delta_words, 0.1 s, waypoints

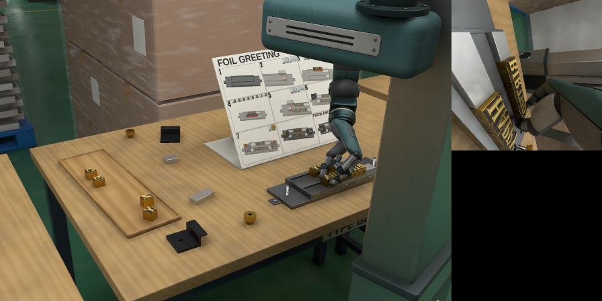R 256 561 1036, -57 75 -33, 50 1 -86, 11, tips 16 29 124, 15 65 125, 6 44 66. Base. Camera 1450, 1 43 90, 100 -1 0

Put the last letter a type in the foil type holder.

R left 1 away 1 tipaway 1 tipright 1 open 1t500499500i500501500m500500501 B501500500
